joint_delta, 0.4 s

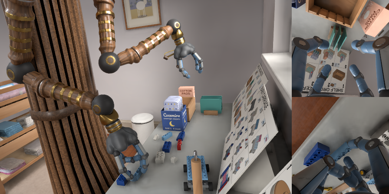R joints 8 -33 -7 110 -3 -54 -2, 391 -217 23, 36 0 -93, 93 0 36, 0, tips 0 34 122, 39 1 182, 0 25 179, -39 1 181. L joints 93 -23 -55 130 -12 -97 -72, 499 419 266, 28 14 -95, -88 42 -20, 80, tips 0 50 179, 50 0 179, 0 -50 179, -50 0 179. Torso joints 575. Camera 752 -835 526, -40 87 -29, 92 38 -13

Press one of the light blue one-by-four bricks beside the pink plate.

R500500500503500498500500t500500500i487500496m500499500r516499494 L500500499500501501501501t500500500i500500500m500500500r500500500
